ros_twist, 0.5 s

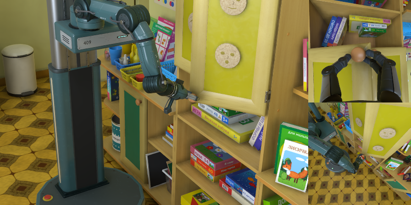R 483 230 915, -22 84 -50, -97 -25 0, 29, tips 0 -26 122, 10 20 122, -10 14 123. Camera 1859 -771 1704, -77 47 -43, 52 86 1

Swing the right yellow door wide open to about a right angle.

twist: {linear: {x: -0.036, y: -0.010, z: 0.042}, angular: {x: -0.01, y: 0.00, z: -0.53}}
gripper: {position: 0.069}
thumb: {thumb_x: 0.000, thumb_y: -0.030, thumb_z: 0.001}
index: {index_x: 0.000, index_y: 0.040, index_z: 0.002}
middle: {middle_x: 0.000, middle_y: 0.050, middle_z: 0.000}
